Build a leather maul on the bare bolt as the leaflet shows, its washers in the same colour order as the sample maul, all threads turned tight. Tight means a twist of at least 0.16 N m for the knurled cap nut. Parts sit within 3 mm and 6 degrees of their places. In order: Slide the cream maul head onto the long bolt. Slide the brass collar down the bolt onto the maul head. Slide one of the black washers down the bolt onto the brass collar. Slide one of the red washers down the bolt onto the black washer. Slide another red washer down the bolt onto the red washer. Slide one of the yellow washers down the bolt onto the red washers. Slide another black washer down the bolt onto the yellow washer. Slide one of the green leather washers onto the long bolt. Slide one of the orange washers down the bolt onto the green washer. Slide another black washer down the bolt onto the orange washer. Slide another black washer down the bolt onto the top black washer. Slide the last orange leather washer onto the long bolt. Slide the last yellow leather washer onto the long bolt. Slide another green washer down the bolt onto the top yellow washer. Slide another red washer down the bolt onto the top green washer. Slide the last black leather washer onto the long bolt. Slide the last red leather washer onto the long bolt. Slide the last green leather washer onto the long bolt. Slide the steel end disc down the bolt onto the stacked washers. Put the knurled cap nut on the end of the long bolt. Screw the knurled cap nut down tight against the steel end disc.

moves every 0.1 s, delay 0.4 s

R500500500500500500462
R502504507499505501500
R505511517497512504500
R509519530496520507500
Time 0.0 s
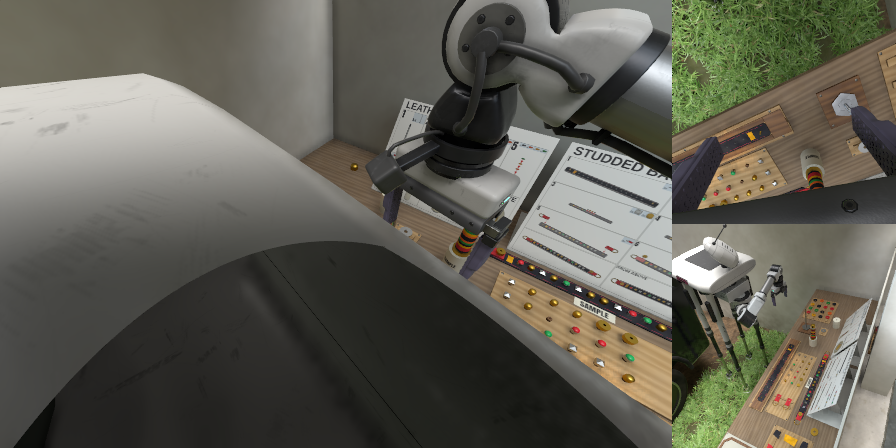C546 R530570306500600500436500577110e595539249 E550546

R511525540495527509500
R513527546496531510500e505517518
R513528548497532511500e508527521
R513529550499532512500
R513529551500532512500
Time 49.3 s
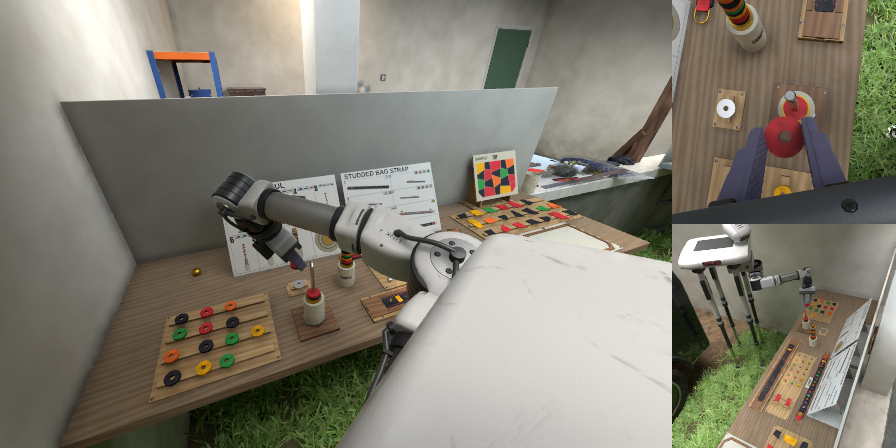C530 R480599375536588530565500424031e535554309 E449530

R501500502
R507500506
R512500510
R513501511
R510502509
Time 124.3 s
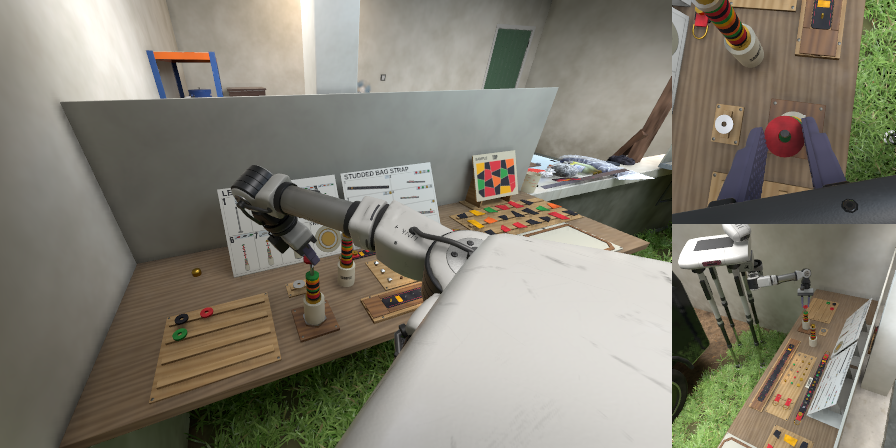C530 R486600379536588530565500424031e537553307 E449530

R500517500
R499512499e502509502
R500507499500500500513
R500504500
hold
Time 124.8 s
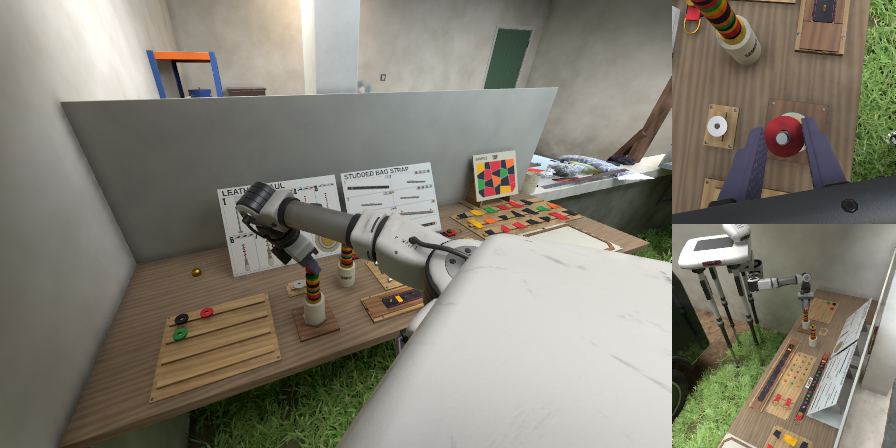C530 R486608379536588530565500424031e538557308 E449530

hold
hold
hold
hold
hold
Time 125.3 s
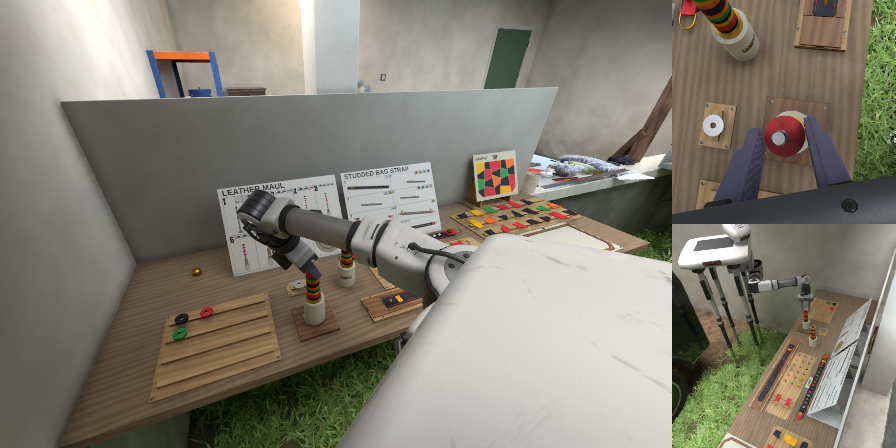C530 R486610379536588530565500424044e538559308 E449530

R492497493
R481495486
R467498484
R458504487
R453511493
R451517499
R451520502
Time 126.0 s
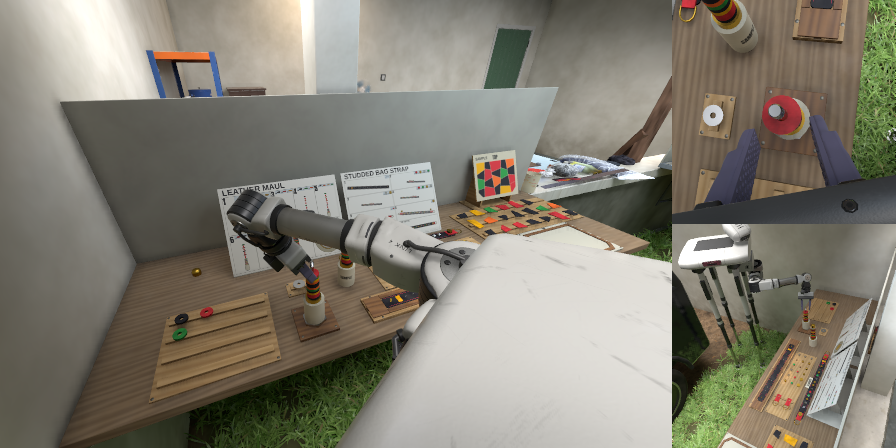C530 R479609375536588530565500424044e535557310 E449530

R451521503
R451520503
R451521504
R451521504
R451520504
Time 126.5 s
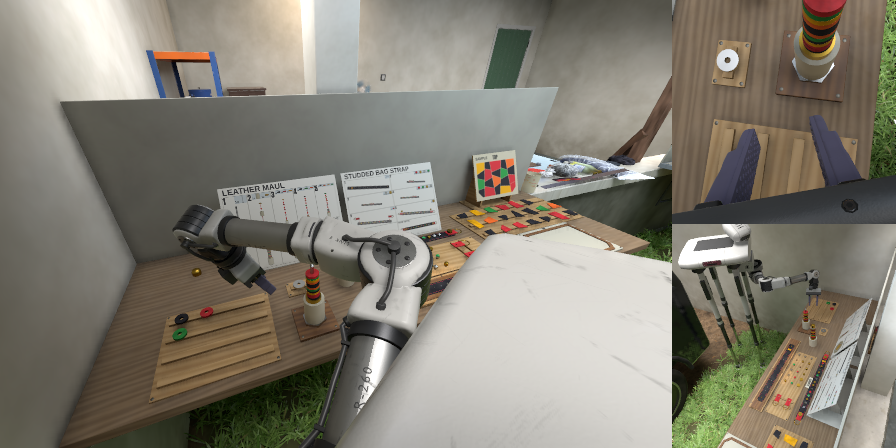C530 R453618374536588530564500424044e516561321 E449530

R451520503
R451520503
R451521504
R451520504
R452520504
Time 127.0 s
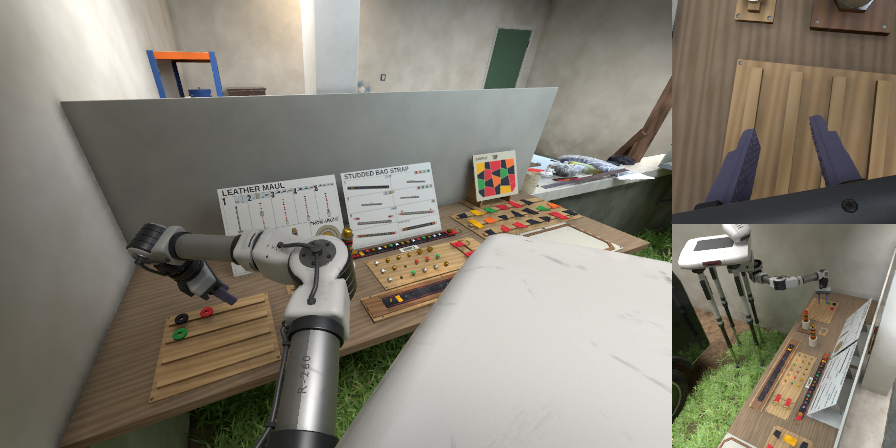C530 R427629375536588529564499423044e491569328 E449530

R454519503
R464515503
R475510502
R487505502
hold
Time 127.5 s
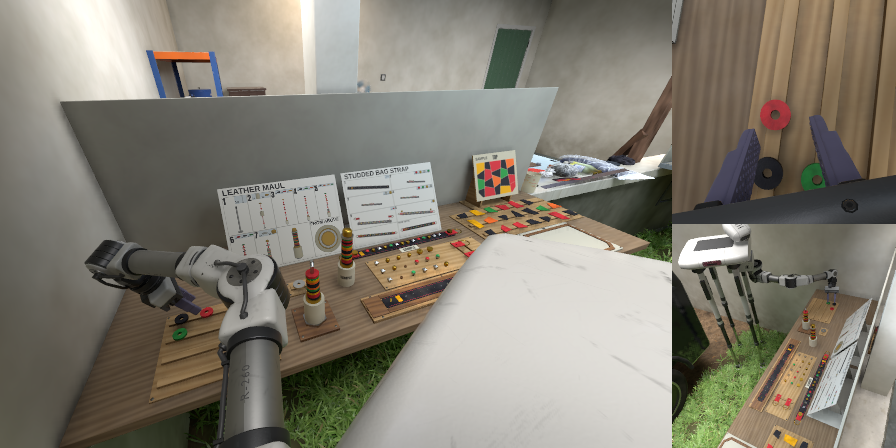C530 R400640377536589529564499423044e464578326 E449530

hold
hold
R500508499
R499516499
R500517499
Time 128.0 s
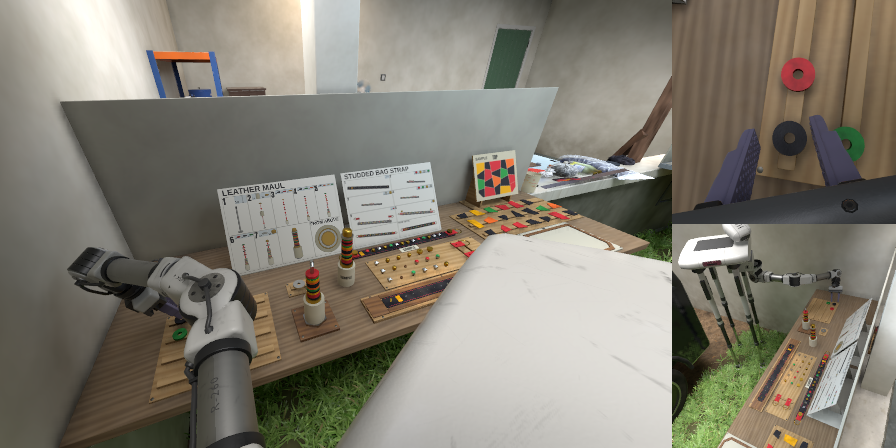C530 R395642378536589530564499424044e456580324 E449530

R500513500
R500508499
R499505499501500500483
hold
R500501501
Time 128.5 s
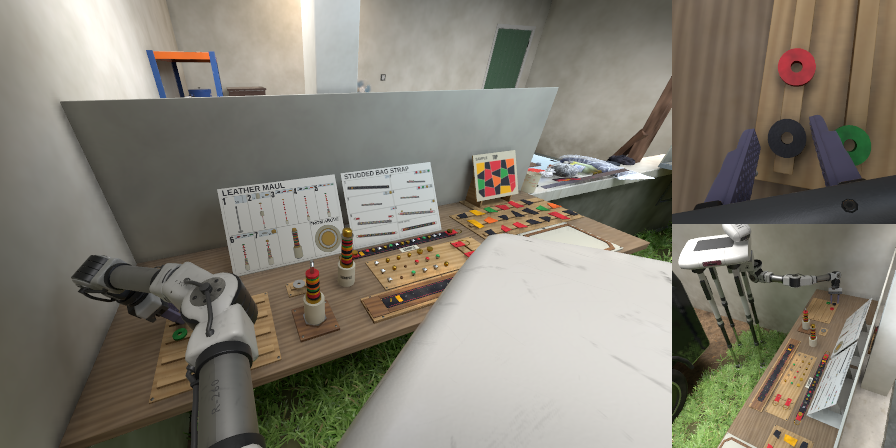C530 R395648377536589530564500424044e456583324 E449530

R501500501
hold
hold
hold
R500500500500500500495
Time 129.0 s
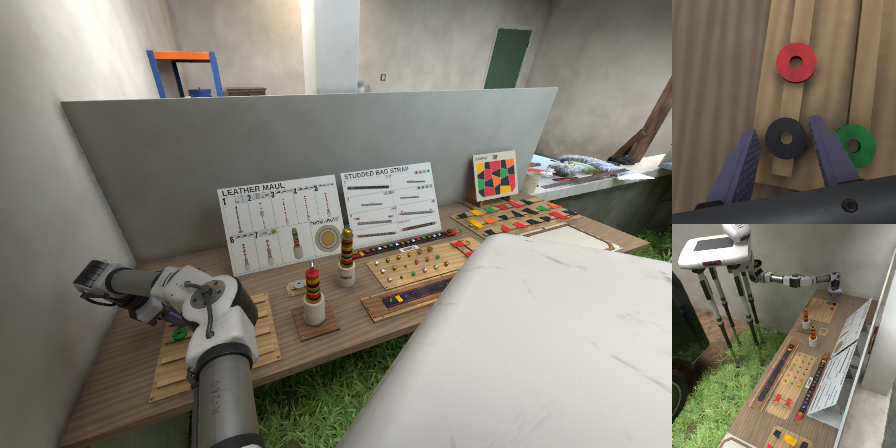C530 R395650377536588531564500424031e456584324 E449530

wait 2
R502488500
R506476500
R519468499
R533468499
R544470499499500500500
R548473499
R549476498e551484503
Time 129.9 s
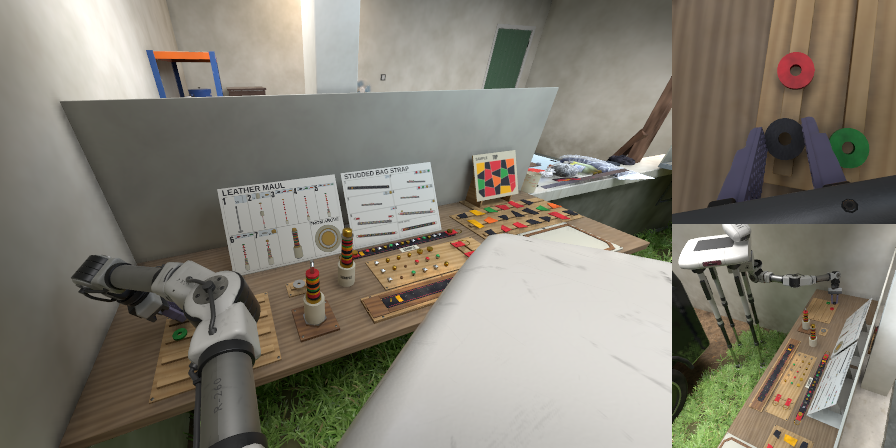C530 R397643377536588531565500424031e461579325 E449530

R549476498e550486500
R550476498
R550476499
R550476499
R549476499
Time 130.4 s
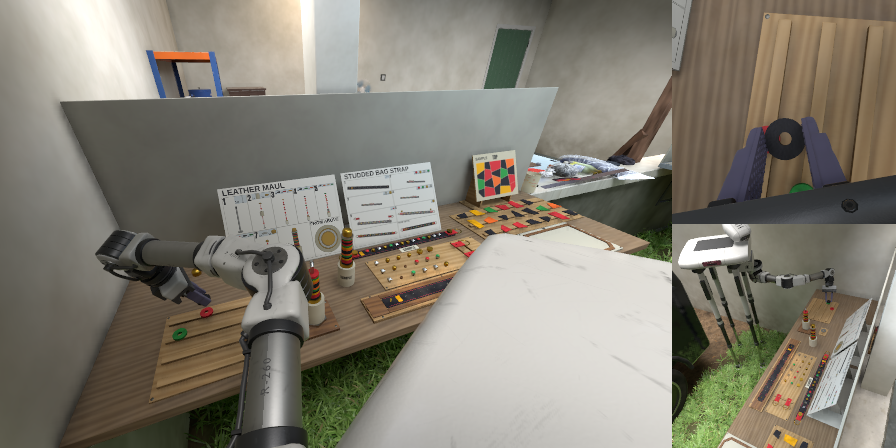C530 R423627376535588531565501424031e487569328 E449530

R549476498
R549476498
R549476498
R549476499
R548477499
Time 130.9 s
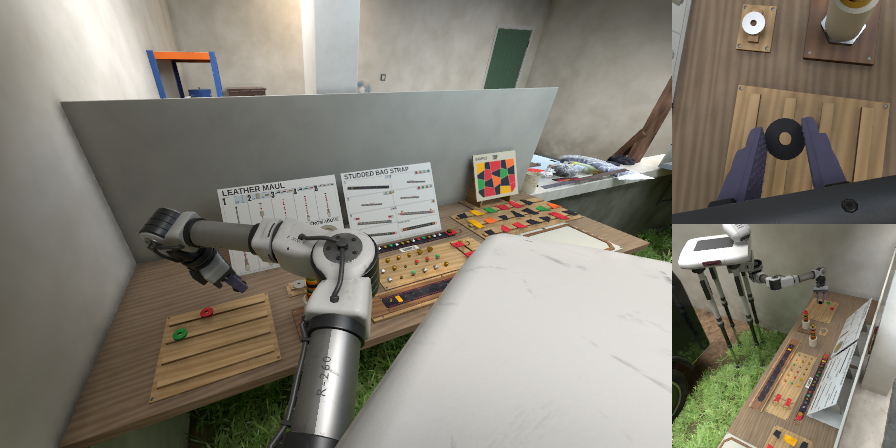C530 R446616376535588531565500424031e511560322 E449530

R546478499
R537482499
R526487499
R513494500
R504498500
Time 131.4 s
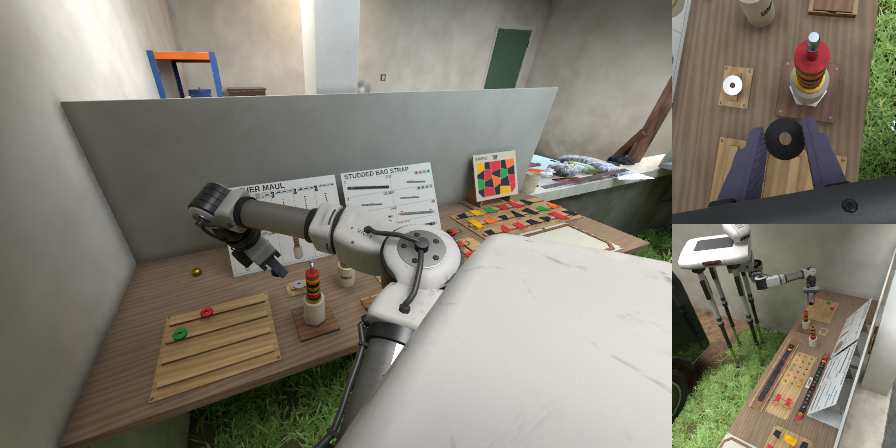C530 R472603375535588531565500424031e531554311 E449530

hold
hold
hold
R507501506
R513501511
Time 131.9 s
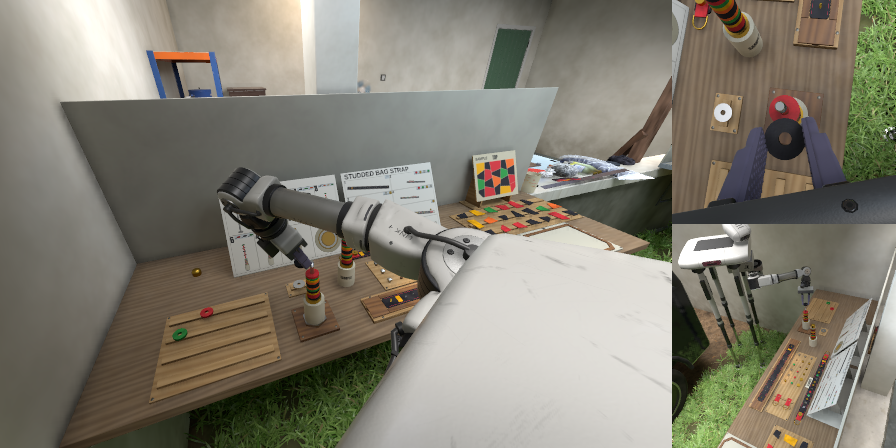C530 R481598375536588530565500424031e536552307 E449530

R515501512
R511502509
R506506505
R502510502
R500513500
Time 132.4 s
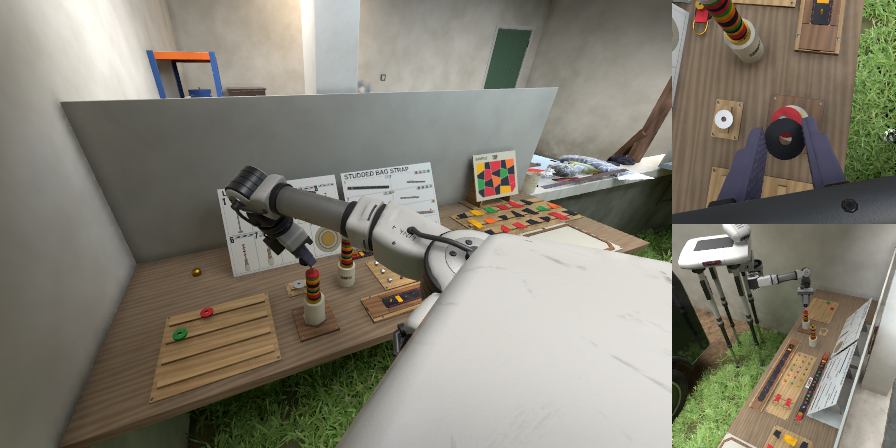C530 R485599378536588530565500424031e537553307 E449530

R500515500
R500516500
R500514500
R499510500
R500506500500500500513
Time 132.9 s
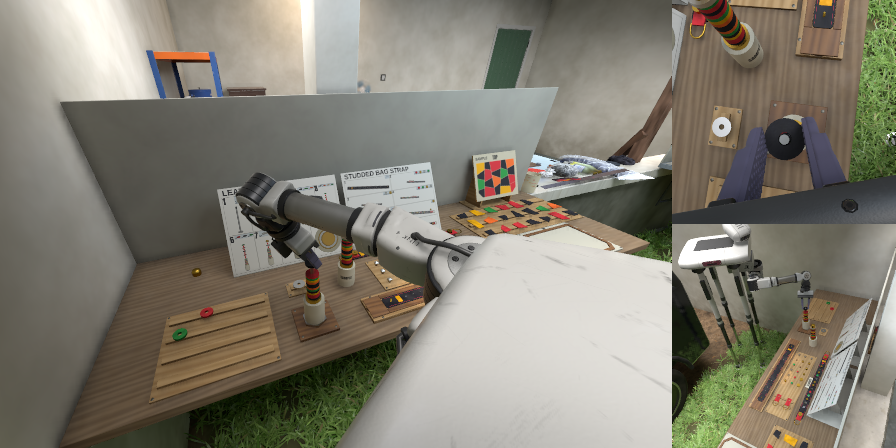C530 R487604379536588530565500424031e538555307 E449530

R500503500
R500502500
hold
hold
hold
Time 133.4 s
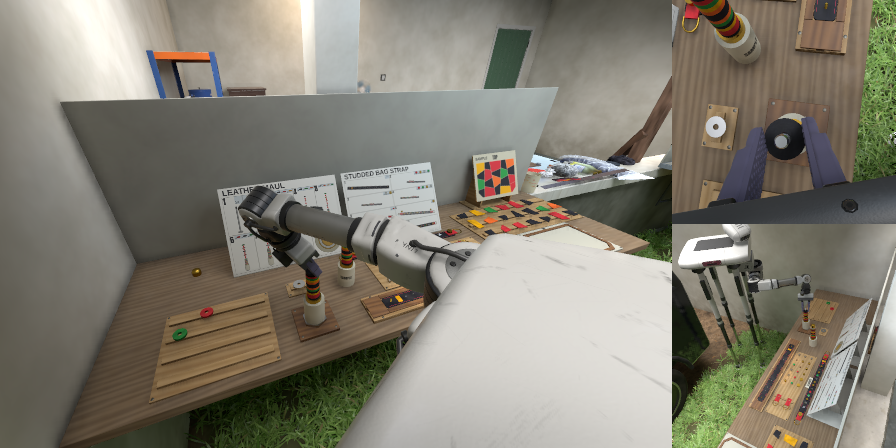C530 R487609380536588530565500424038e539557308 E449530

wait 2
R492497492e498501502
R482495486
R469499485
R460506489
R454514496
R453520502
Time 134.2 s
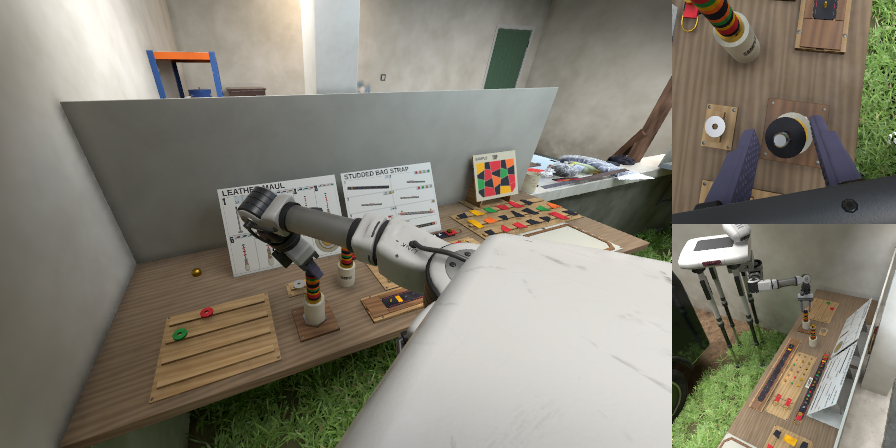C530 R483608377536588530565500424044e537558309 E449530

R453524506
R454524507
R454524508
R454524508
R453524507
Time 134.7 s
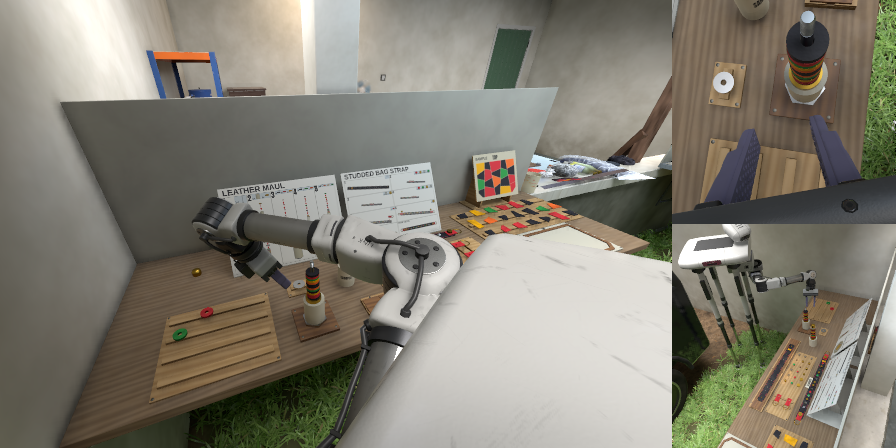C530 R460616375536588530565500424044e521561319 E449530

R453525507
R454525508
R454524508
R454523507
R457522507
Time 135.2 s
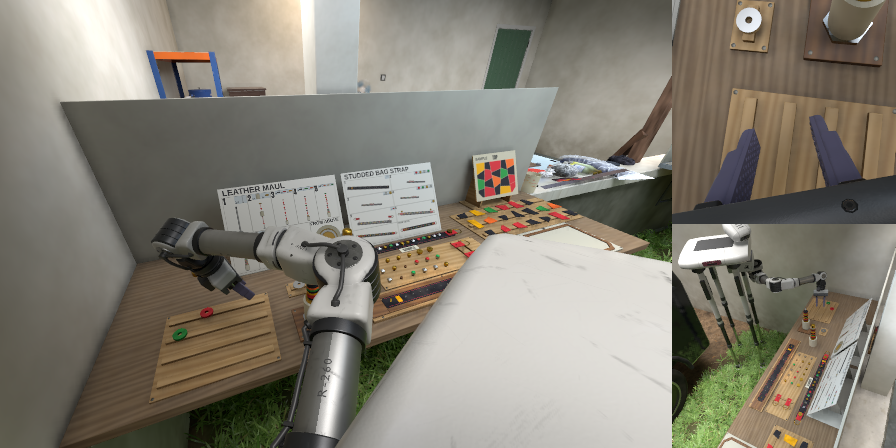C530 R435629379536588530564500424044e498569327 E449530

R466518506
R476513504
R488506502
R496502501
hold
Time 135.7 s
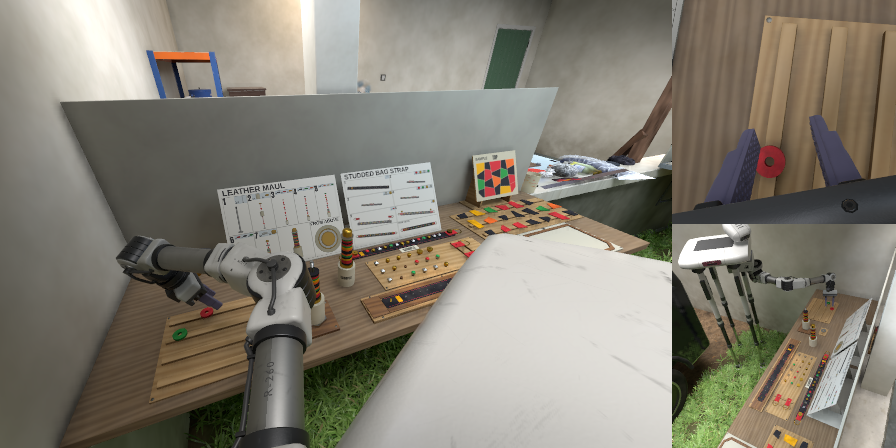C530 R413641382536588530564499423044e474578328 E449530

hold
R500508500
R500516500
R500518500
R499513500
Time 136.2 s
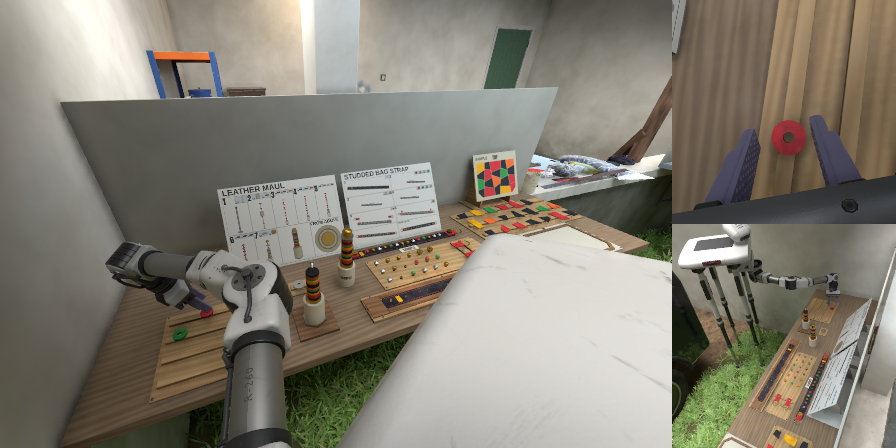C530 R410643383536588530565500424044e470579328 E449530

R499508499
R499505499500500500482
R500502500
R501501501
hold
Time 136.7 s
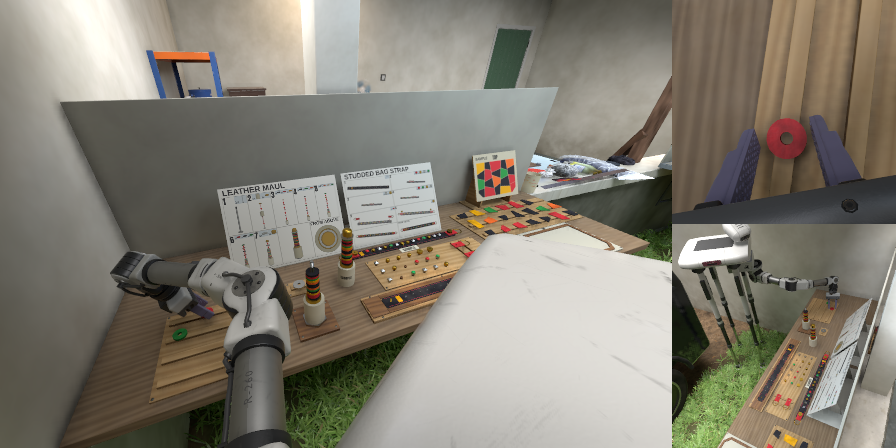C530 R410650383536588530565500424044e470583328 E449530

hold
hold
hold
hold
R502488500
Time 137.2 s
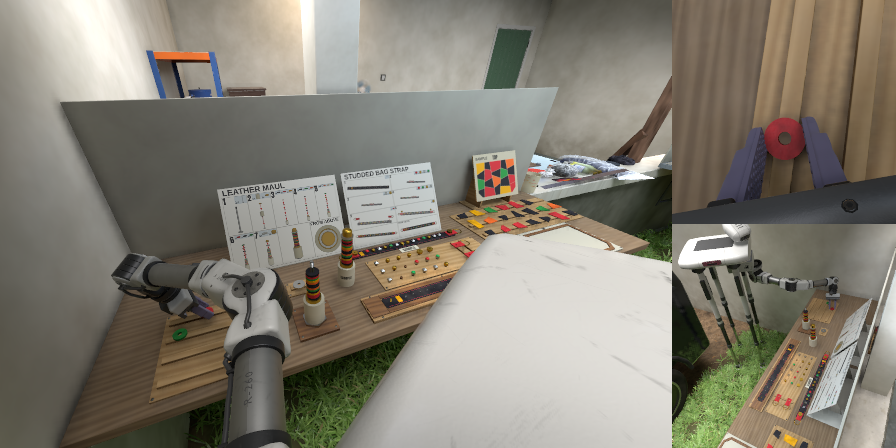C530 R410650383536588530565500424031e470583328 E449530

R506475499
R518466498
R531465496
R540468496
R545471495
R546472494e547484496
